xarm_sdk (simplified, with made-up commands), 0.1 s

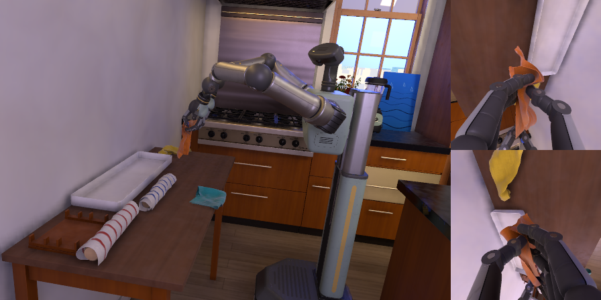R 683 -61 229, 39 17 -90, -92 7 -39, 0, tips 0 -7 145, 23 -5 144, 0 8 150, -23 -2 146. L 679 97 227, 41 -18 -89, 91 7 40, 0, tips 0 8 145, 23 5 144, 0 -9 149, -23 -23 145. Base. Camera 324 1575 545, 11 -96 -27, -99 -14 8
right.set_servo_cartesian([682.8, -61.0, 228.8, -156.7, 10.7, -89.6])
right.set_gripper_position(0)
right.move_thumb(0.0, -6.5, 144.7)
right.move_index(23.0, -4.6, 144.1)
right.move_middle(0.0, 8.4, 149.6)
right.move_ring(-23.0, -1.9, 146.0)
left.set_servo_cartesian([679.3, 96.6, 226.8, 155.8, 11.3, 89.6])
left.set_gripper_position(0)
left.move_thumb(0.0, 8.1, 145.0)
left.move_index(23.0, 5.0, 144.2)
left.move_middle(0.0, -8.7, 149.2)
left.move_ring(-23.0, -23.0, 145.2)
base.move(0.0, 0.0, 0.0)

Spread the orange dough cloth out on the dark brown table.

right.set_servo_cartesian([682.1, -62.5, 211.6, -155.6, 10.2, -89.9])
right.set_gripper_position(2)
right.move_thumb(0.0, 4.1, 139.2)
right.move_index(23.0, -4.3, 144.4)
right.move_middle(0.0, -5.2, 144.0)
right.move_ring(-23.0, -5.4, 143.6)
left.set_servo_cartesian([678.4, 98.2, 206.0, 154.8, 10.5, 89.4])
left.move_thumb(0.0, -2.2, 139.4)
left.move_index(23.0, 5.4, 144.1)
left.move_middle(0.0, 4.2, 143.4)
left.move_ring(-23.0, -22.8, 145.2)
base.move(-0.2, -0.1, 0.0)
